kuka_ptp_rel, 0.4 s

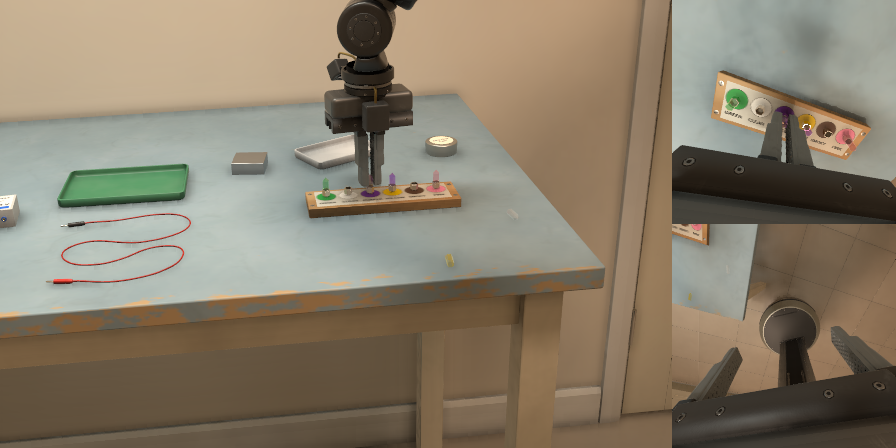R joints 149 1 -125 119 -33 37 -151, 385 -36 320, 0 0 -100, 0 -100 0, 110. L joints 91 7 -129 43 -62 28 112, 676 224 41, 0 0 -100, -36 -93 0, 7. Torso joints 747. Camera -238 920 489, 75 -52 -41, -58 -81 -3

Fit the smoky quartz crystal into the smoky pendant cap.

R: PTP_REL {A1 0.02, A2 -0.04, A3 0.04, A4 0.00, A5 0.00, A6 0.01, A7 0.06}
L: PTP_REL {A1 2.30, A2 2.61, A3 3.75, A4 4.42, A5 -1.74, A6 -1.21, A7 2.29}
L: GRIP(0.0)
